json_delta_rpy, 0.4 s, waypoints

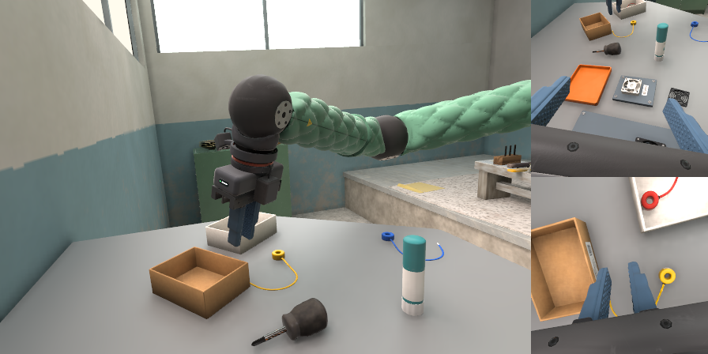R 961 -111 63, 21 -19 -96, -68 -74 0, 22. L 740 284 133, 44 -80 -41, -89 -32 -33, 110. Camera 945 379 260, -6 -98 -21, -99 8 -7

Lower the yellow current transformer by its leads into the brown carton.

{"right": {"position": {"x": 9.1, "y": 10.1, "z": -37.3}}, "left": {"position": {"x": 0.1, "y": -0.2, "z": 0.0}, "rotation": {"roll": 0.1, "pitch": -0.1, "yaw": 0.0}}}
